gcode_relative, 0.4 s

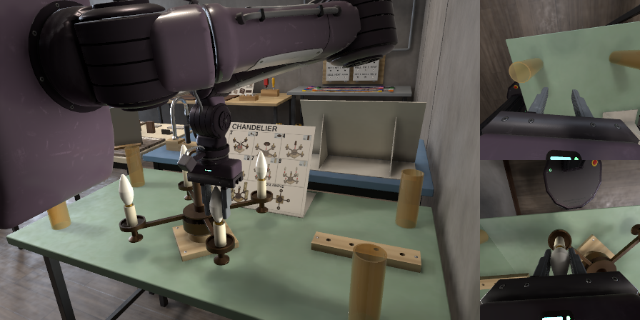R 338 -174 966, 1 1 -100, 5 100 1, 33. L 511 405 1018, 0 0 -100, 96 -26 0, 46. Base. Camera -231 -474 1308, 87 37 -33, 37 -93 -5

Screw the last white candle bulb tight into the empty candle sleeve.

T1 G91 G1 X0.2 Y-0.6 Z-0.6 A0.0 B0.0 C0.0 S47.2
